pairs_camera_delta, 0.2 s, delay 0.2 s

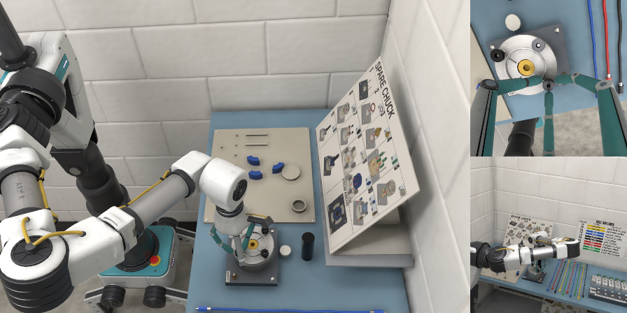R 8 238 1094, 9 64 76, -72 57 -39, 24, tips 0 -19 200, 16 9 199, -16 10 200. Base. Camera 1073, -9 -64 -76

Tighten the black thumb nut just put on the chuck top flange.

position x=+1 y=+0 z=+0 rotation rx=+0.2 ry=+1.0 rz=+1.2 grip=-22 thumb thumb_x=+0 thumb_y=+8 thumb_z=+0 index index_x=-4 index_y=-2 index_z=+0 middle middle_x=+5 middle_y=-4 middle_z=+0 | base forward=+0 left=+0 turn_left=+0.0
